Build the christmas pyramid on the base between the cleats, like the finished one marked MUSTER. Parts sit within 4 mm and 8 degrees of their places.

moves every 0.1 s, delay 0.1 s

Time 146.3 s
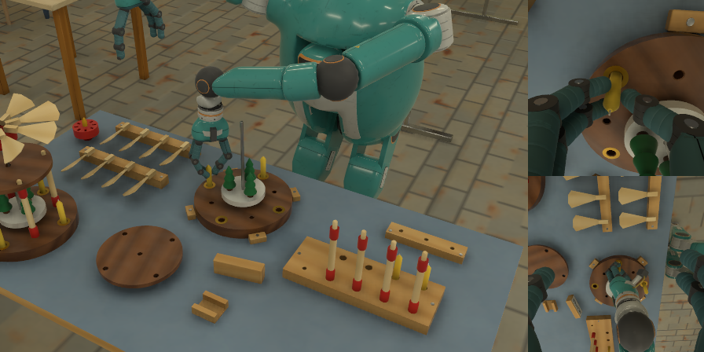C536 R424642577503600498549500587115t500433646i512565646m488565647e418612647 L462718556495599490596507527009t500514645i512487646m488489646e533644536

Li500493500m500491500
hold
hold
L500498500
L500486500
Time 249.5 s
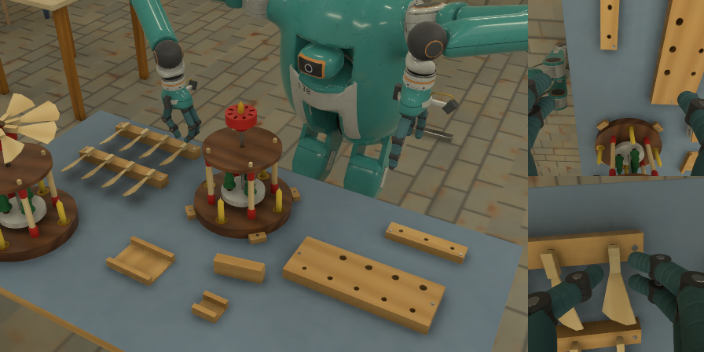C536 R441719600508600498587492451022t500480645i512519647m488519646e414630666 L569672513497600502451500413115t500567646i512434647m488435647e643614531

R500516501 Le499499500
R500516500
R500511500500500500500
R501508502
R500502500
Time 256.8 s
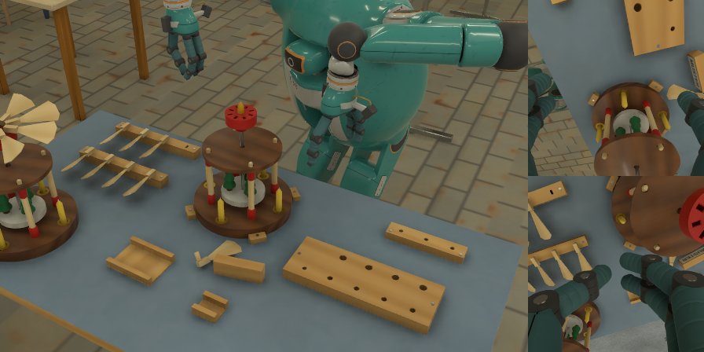C536 R452652562505600495572493431008t500487645i512512646m488512647e433609636 L532672513497600503427500431115t500567646i512434647m488435647e608614509

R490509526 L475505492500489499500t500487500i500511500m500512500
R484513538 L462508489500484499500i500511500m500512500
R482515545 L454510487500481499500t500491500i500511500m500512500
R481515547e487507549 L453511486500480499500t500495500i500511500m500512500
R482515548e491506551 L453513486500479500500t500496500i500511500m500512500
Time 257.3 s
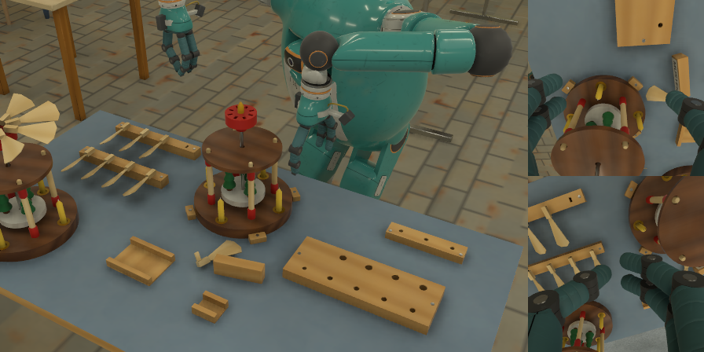C536 R446657577505600495572493431008t500487645i512512646m488512647e427612652 L517675508498600503444501417092t500555646i512445647m488447647e592615504

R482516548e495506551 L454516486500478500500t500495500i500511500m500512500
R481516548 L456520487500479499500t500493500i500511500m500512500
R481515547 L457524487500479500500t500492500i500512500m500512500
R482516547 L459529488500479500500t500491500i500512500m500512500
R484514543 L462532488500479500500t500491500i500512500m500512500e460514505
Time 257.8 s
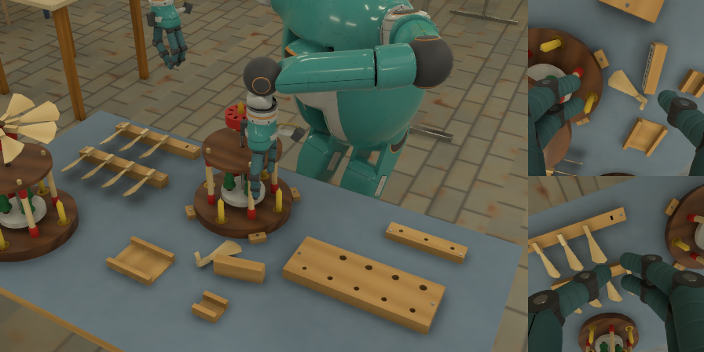C536 R436666603505600495572492431008t500487645i512512646m488512647e425616680 L492685501499600503482503402067t500547646i512462647m488464647e566620502

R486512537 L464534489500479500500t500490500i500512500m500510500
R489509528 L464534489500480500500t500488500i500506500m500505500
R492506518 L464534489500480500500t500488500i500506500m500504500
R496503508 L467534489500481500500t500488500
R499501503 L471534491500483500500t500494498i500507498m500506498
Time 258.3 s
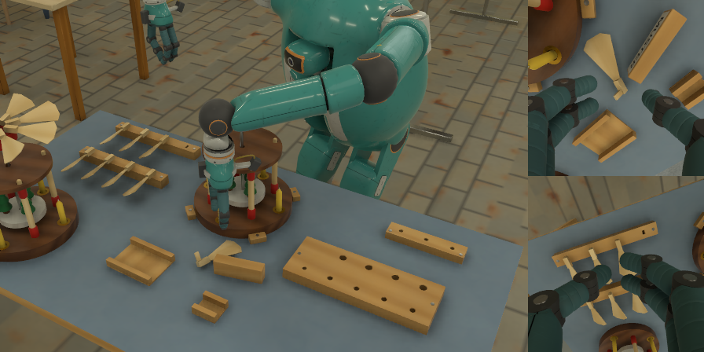C536 R429671621506600495572492431008t500487645i512512646m488512647e429618699 L471703494499600503521503402038t500531646i512475647m488476647e543631506

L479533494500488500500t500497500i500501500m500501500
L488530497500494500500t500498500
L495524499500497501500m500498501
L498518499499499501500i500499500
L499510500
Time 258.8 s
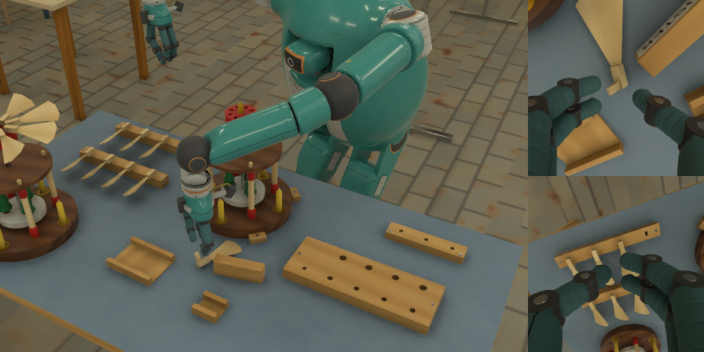C536 R429672622506600495572493431008t500487645i512512646m488512647e430618700 L461720492499600504540504408028t500524645i512478647m488479646e530644514

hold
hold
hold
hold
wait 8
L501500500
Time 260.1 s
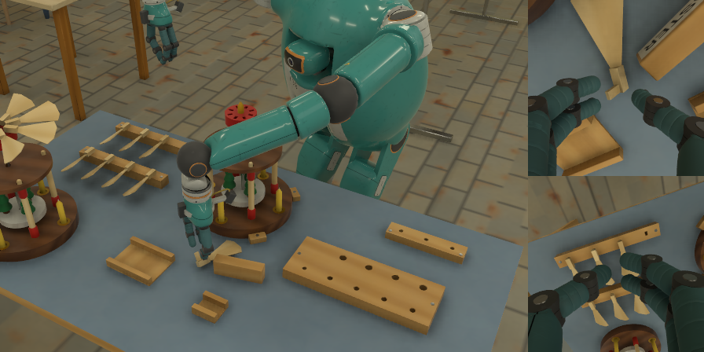C536 R429672622506600495572493431008t500487645i512512646m488512647e430618700 L461723492498600503540503408028t500523645i512478647m488478647e530645514

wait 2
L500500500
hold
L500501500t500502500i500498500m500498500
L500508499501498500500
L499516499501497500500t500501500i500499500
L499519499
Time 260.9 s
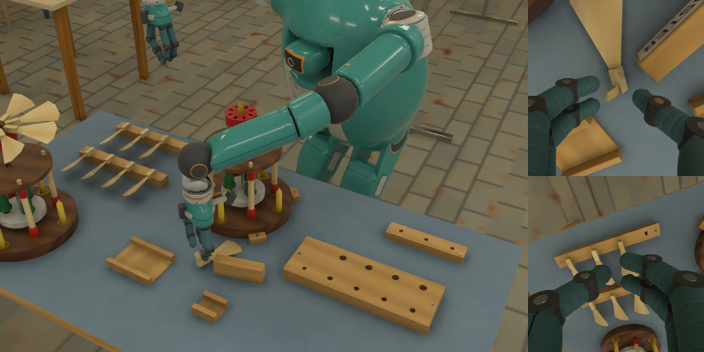C536 R429672622506600495572493431008t500487645i512512646m488512647e430618700 L461724491498600504541504409030t500524646i512477647m488477647e530646514

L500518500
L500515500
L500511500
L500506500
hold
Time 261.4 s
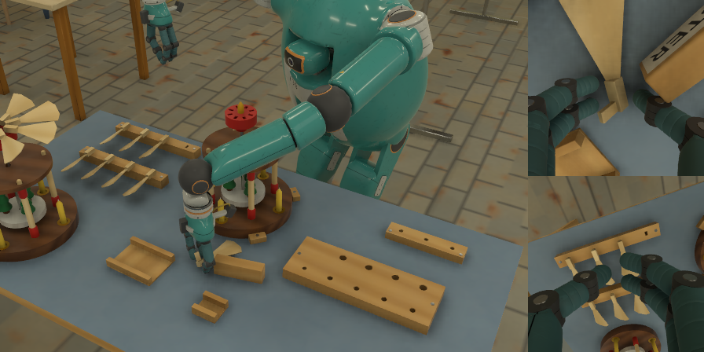C536 R429672622506600495572493431008t500487645i512512646m488512647e430618700 L461732491498600504542504410030t500524645i512477647m488477647e528652517

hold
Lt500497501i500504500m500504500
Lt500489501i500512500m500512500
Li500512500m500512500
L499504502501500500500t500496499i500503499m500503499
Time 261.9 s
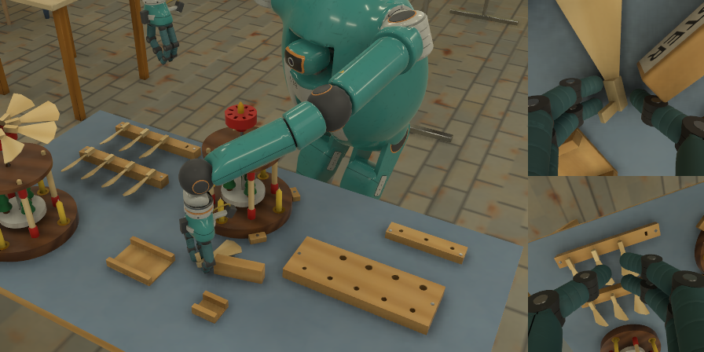C536 R429672622506600495572493431008t500487645i512512646m488512647e430618700 L461732491498600503543503410019t500519646i512483647m488483647e528652517

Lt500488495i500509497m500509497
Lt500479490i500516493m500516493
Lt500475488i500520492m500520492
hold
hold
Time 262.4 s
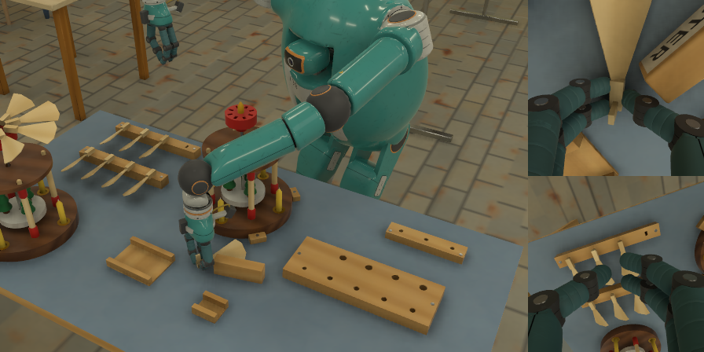C536 R429672622506600495572493431008t500487645i512512646m488512647e430618700 L461733491499600503543504410006t500512644i512489645m488489645e527652517

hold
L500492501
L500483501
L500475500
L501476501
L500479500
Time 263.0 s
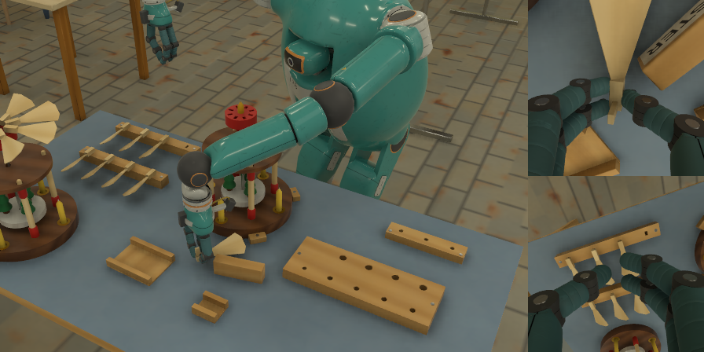C536 R429672622506600495572492431008t500487645i512512646m488512647e430618700 L461728491498600504543504410006t500512644i512489646m488489646e529648515

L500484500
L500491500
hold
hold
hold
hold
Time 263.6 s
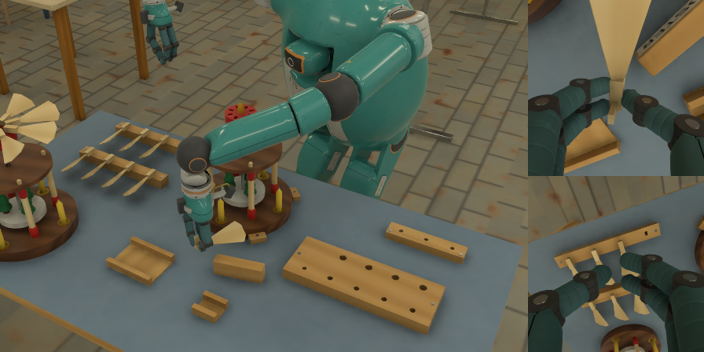C536 R429672622506600495572493431008t500487645i512512646m488512647e430618700 L461719491498600504543504410006t500512644i512489646m488489646e530643514

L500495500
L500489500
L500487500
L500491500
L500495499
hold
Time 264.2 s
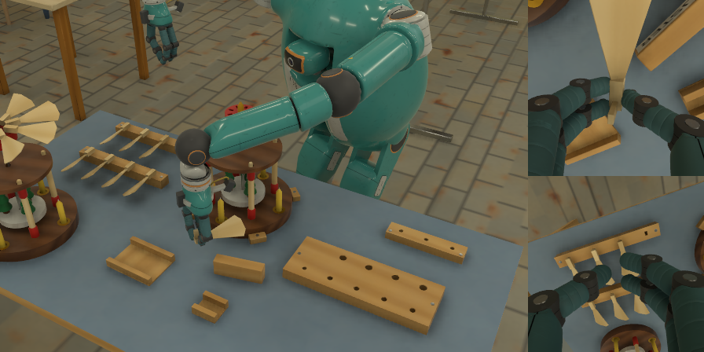C536 R429672622506600495572493431008t500487645i512512646m488512647e430618700 L461715491498600504543504410006t500512644i512489646m488489646e531641513

hold
hold
B500500505
B500500518
B500500535
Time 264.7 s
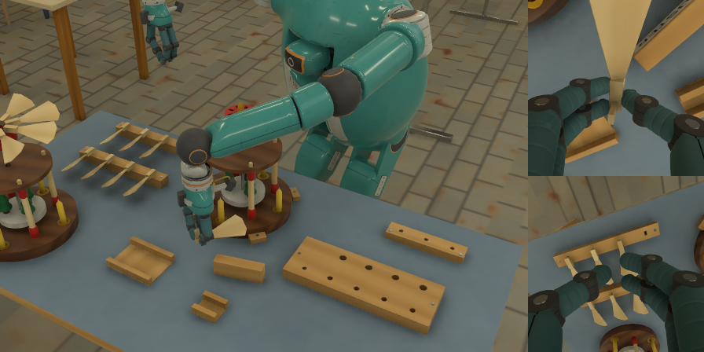C536 R429672621506600495573492432008t500487645i512512646m488512647e429618699 L463714490498600504544504410006t500512644i512489646m488489646e531641513

R500500499 B500500550
B500500560
B500500562
L500500501 B500500557
B500500546
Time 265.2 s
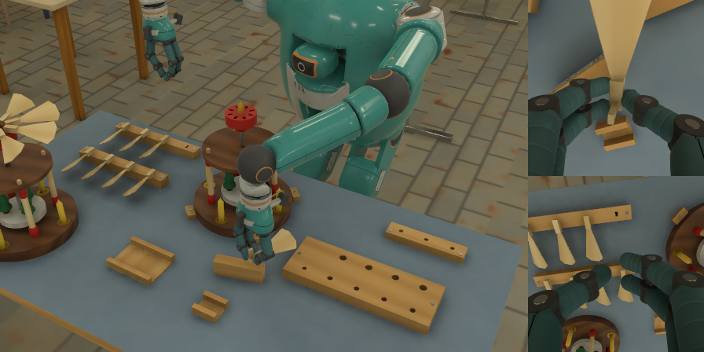C536 R435672596507600497585493448008t500487645i512512646m488512647e419618675 L494715475498600503561504421006t500512644i512489646m488489646e555641512

B500500531
B500500513
L500500500500500499500
hold
L500500500
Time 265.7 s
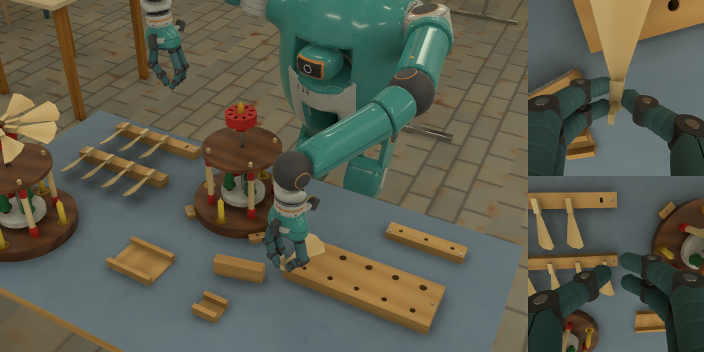C536 R438672587507600497589493455008t500487645i512512646m488512647e416618661 L506715471498600503567504426006t500512644i512489646m488489646e567641513

hold
hold
R510496493500501497500t500493500i500507500m500507499 L503489508503497500500
R522491484500501493500 L507477517506493499500
R532486477499501489500m500506500 L511467524509490499500
R537484472499502487500 L513462530511488499500
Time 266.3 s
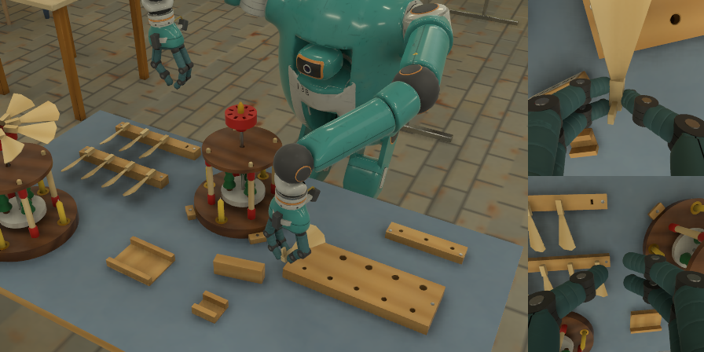C536 R442670584512599497588488454016t500483645i512516646m488516646e415618658 L508710475498600507571506429006t500512644i512489646m488489646e569637512

R540484471499502487500 L513458532512487499500
R541484471499502486500e503498467 L513458532513487499500
R540484471499503486500 L513458532513487499500
R540484471499503487500 L514458532512487499500
R540484471499502487500 L514458532512487499500
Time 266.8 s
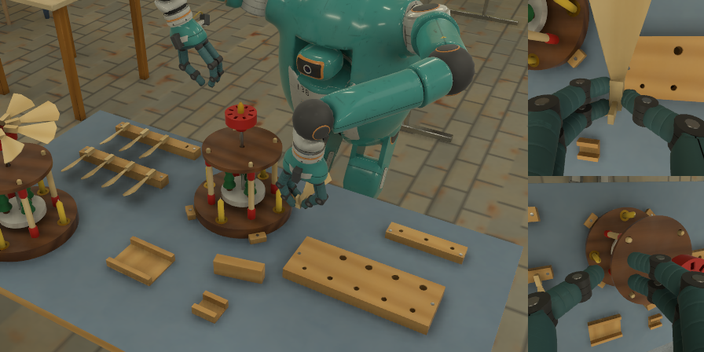C536 R465661568536593495580466450021t500480645i512518646m488518647e416618640 L515688493496596528585518451006t500512644i512489646m488489646e584626510

R540484471499502486500 L513460531512487499500
R539484471499502486500e509501471 L512463528511489499500
R539484471499502486500 L511467525510490499500t500479490
R540484471499503486500 L508475519508492500500
R540486471499503486500 L505485512506495500500
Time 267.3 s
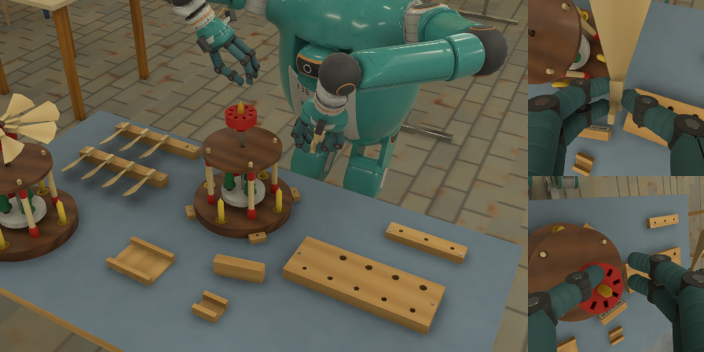C536 R487651552558581492567447448021t500480645i512519646m488518647e421620623 L522666509488589544594524476006t500512644i512489646m488489646e597617511

R540484470498503486500e514507470 L502492506
R539485471498502487500e515504473 L501498502
R538490476499502489500
R533497481499502491500
R525503488
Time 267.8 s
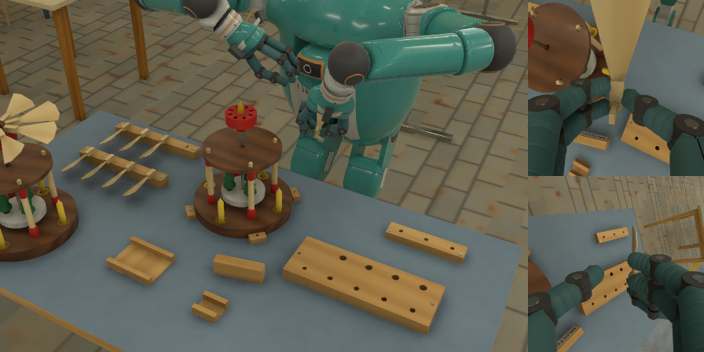C536 R510644537575565488550432447021t500480645i512519646m488518647e429623607 L523662513486587548595525482006t500512644i512489646m488489646e600616512

R516507494500501498500
R508505498
R502503500 Lt500480490i500516493m500517493
hold
hold
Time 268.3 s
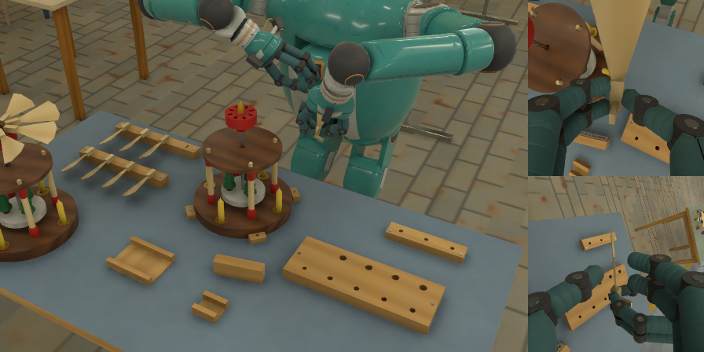C536 R518645533578561487546429446021t500480645i512519646m488518647e432626602 L523662513486587548595525482006t500512644i512489646m488489646e600616512

R505505499500499501500
R511510499501498502500 Lm500516492
R515512499501499502500 Lt500481490
R514511498e506499493 Li500515493
R512510498e505499495
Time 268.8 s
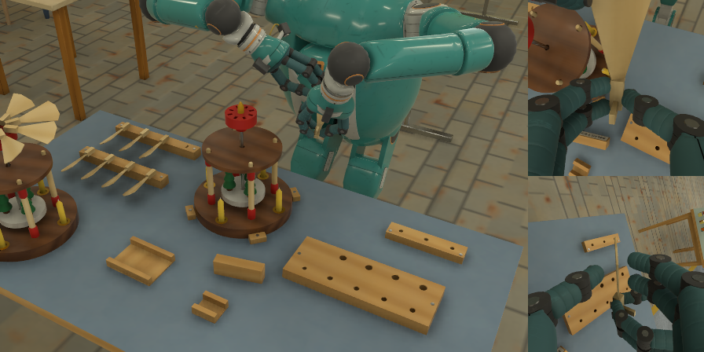C536 R522649533577563488548431446021t500480645i512519646m488518647e434627599 L523662513486587548595525482006t500513644i512489646m488489646e600616512

R508507499
R505503500
R502502500
hold
Rt500503500i500496500m500496500
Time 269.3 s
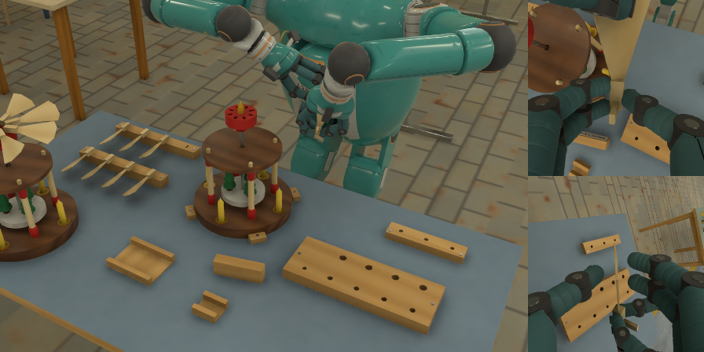C536 R526652532577563488548431446021t500480645i512519646m488518647e435627598 L523662513486587548595525482006t500513644i512489646m488489646e600616512

Rt500504500m500495500
Ri500496500m500495500
Rt500504500i500496500m500495500
Rt500504500i500496500m500495500
Rt500504500i500496500m500495500
Rt500504500i500495500m500495500
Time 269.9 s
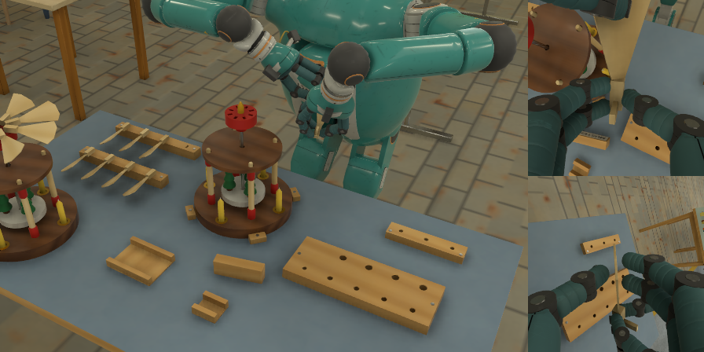C536 R526652532577563488548431446010t500486645i512513646m488512647e435627598 L523662513486587548595525482006t500513644i512489646m488489646e600616512

Rt500504500i500495500m500495500
Rt500504500i500495500m500495500
Rt500504500i500495500 Lt500480490i500516493
Rt500503499i500498499m500496498
Rt500512493i500491495m500489494
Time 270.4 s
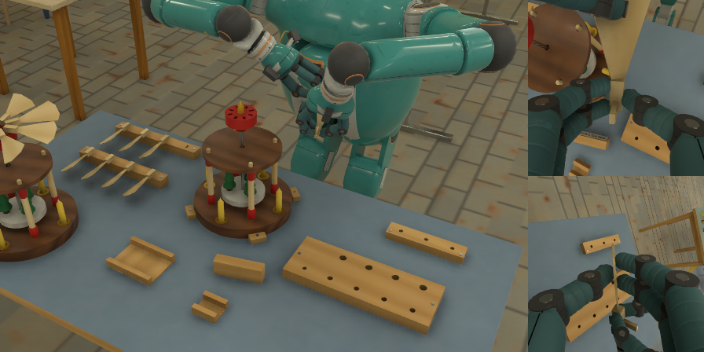C536 R526652532577563488548431446000t500490646i512507647m488507648e435627598 L523662513486587548595525482006t500512644i512489646m488489646e600616512

Rt500521487i500485491m500482490
Rt500523486i500483491m500481489
Rt500522487m500481490
Rt500521488
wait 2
Lt500490496i500508497m500508497
Lt500499500i500501500m500501500
Lt500501500i500499500m500499500
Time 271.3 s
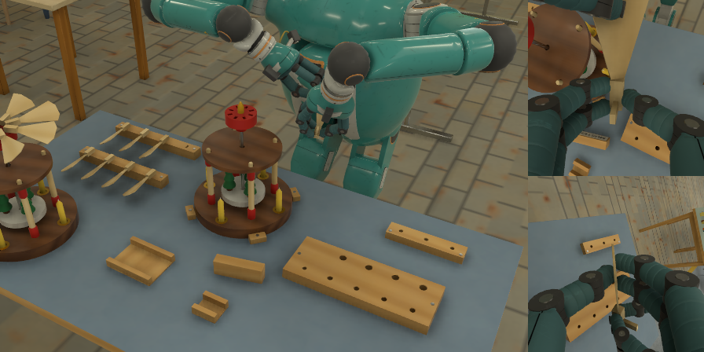C536 R526652532577563488548431446000t500492644i512505645m488506646e435627598 L523662513486587548595525482006t500513645i512489646m488489646e600616512

Lt500502500i500497500m500497500
Lt500503499i500496499m500496499
Lt500508500i500491500m500491500
Lt500508500i500491500m500491500
Lt500507501i500493501
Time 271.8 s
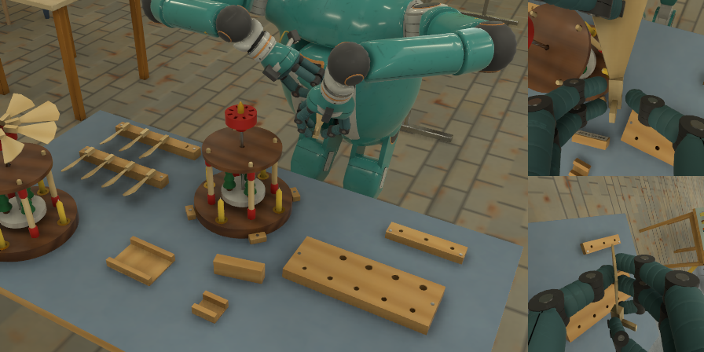C536 R526652532577563488548431446000t500492644i512505645m488505646e435627598 L523662513486587548595525482020t500519645i512482646m488482646e600616512

Lm500496501
hold
L501494497t500501500
L502485492
L503478488
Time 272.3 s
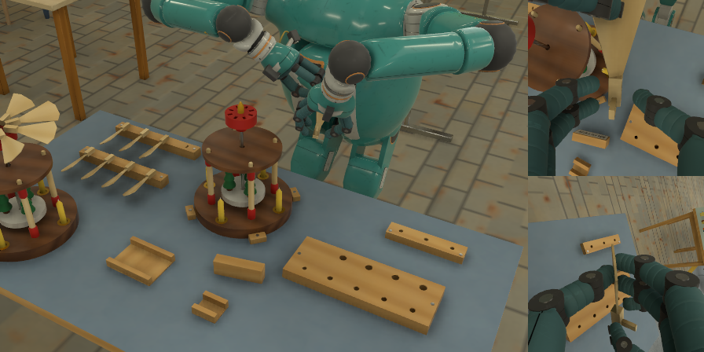C536 R526652532577563488548431446000t500492644i512505645m488505646e435627598 L523660512486587548595525482030t500524646i512477647m488477647e600616512

L504474486
L504476487
L503481490
L501489494
hold
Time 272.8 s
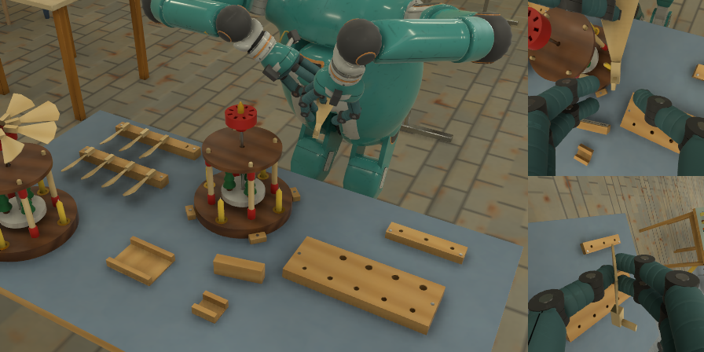C536 R526652532577563488548431446000t500492644i512505645m488505646e435627598 L525648505486587548595525482030t500525646i512477647m488477647e597612513

hold
hold
R499502498508506497500 L514505496499502509500t500495500i500505500m500505500
R498504495518513494500 L528510492499504519500
R499506493525519491500 L541515491499505528500t500498499i500502499m500502499
R499507492530523489500e497502502 L546518496498507536500t500490497i500508498m500508498
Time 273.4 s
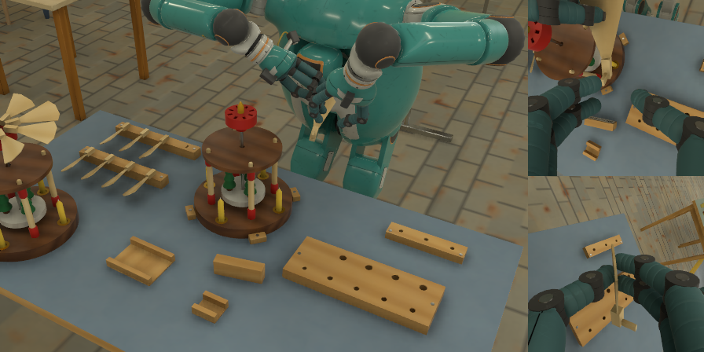C536 R525653531579561489539437433000t500492644i512505645m488505646e435627598 L531650503476584548590538478024t500521646i512480647m488480647e607615514

R498508492532525488500e496504503 L540516514497508539500t500496499i500503499m500504499e578513533
R498507492533526488500e496510503 L528512532497508539500t500490497i500507498m500508498e566504539
R497507493533526487500e496514503 L514509539497506532500t500504502i500497501m500498501
R497509492532525487500e495513504 L503510536498505523500
R497508492533525488500e495511504 L495510527500504514500t500506502
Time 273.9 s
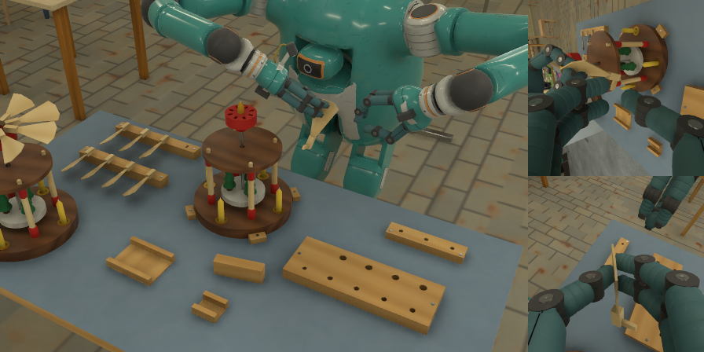C536 R525657527585550484489486402000t500492644i512505645m488505646e433632599 L547657514434556551544583466010t500513643i512486645m488486645e644620530

R497506492533525488500e496505504 L491508515
R497505491533526488500e496502504 L493505506500500501500
R498504491533526488500 Lm500499500
R499504491533525487500e499494502
R498501490532525487500e500489502
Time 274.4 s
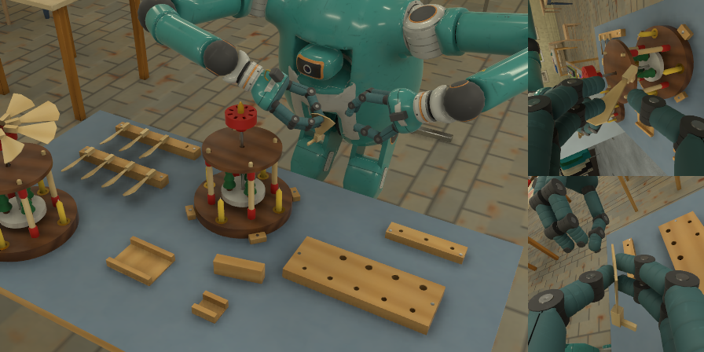C536 R523660522585545471450550430000t500492644i512505645m488505646e431634601 L544661522429547552532588465020t500519645i512482646m488483646e647621532

R497502490533525488500e501487501
R498502491532525488500e503483499
R499501491529523489500e504483499
R499501492526520491500i500485493m500481490e506485497
R499501494520515493500e505488498
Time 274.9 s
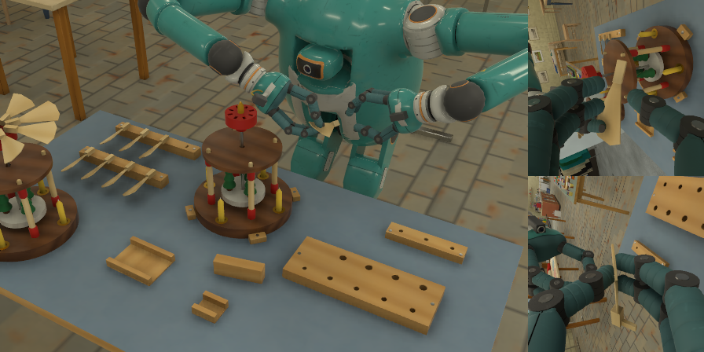C536 R522661516579547460448585497000t500492644i512505645m488505646e433627601 L544660522429547552532588464020t500519645i512482646m488482646e647620532

R499501496513510495500e503494498
R499500498506505498500e501498499
hold
R500499500500500500500
hold
